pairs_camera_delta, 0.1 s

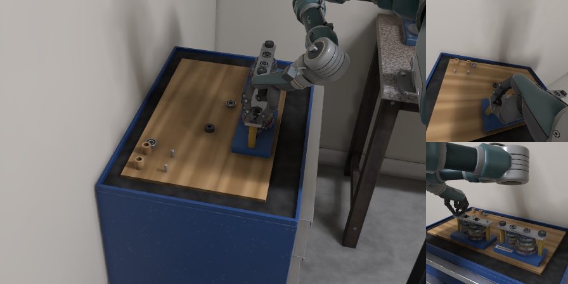R 98 -60 1212, -27 82 50, -73 -51 46, 10, tips 12 35 122, 24 51 122, 7 69 127, -10 42 56, -22 42 51. Base. Camera 831, 3 -78 -62

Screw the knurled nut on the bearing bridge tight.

position x=+0 y=-3 z=+5 rotation rx=+0.5 ry=+0.5 rz=+0.0 grip=-10 thumb thumb_x=+10 thumb_y=+30 thumb_z=-15 index index_x=-2 index_y=-5 index_z=-3 middle middle_x=-2 middle_y=-27 middle_z=-13 ring ring_x=+0 ring_y=+1 ring_z=-1 little little_x=+1 little_y=-1 little_z=+1 | base forward=+0 left=+0 turn_left=+0.0
